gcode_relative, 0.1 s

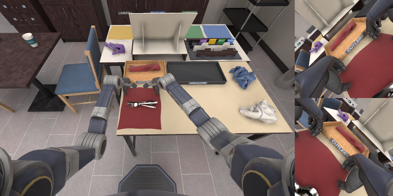R 627 -57 19, -1 0 -100, 97 22 -1, 40, tips 15 19 124, 21 75 125, 4 74 125, -12 75 121, -27 77 109. L 627 136 20, -1 0 -100, -98 19 1, 39, tips 15 -20 125, 21 -74 125, 4 -74 125, -13 -74 122, -27 -77 109. Base. Head 0 56. Camera 106 0 706, 56 0 -83, 0 -100 0

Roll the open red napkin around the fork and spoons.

T1 G91 G1 X0.2 Y0.2 Z-1.3 A0.0 B0.0 C0.0 S40.5
T2 G91 G1 X0.2 Y0.3 Z-1.4 A0.0 B0.0 C0.0 S39.0
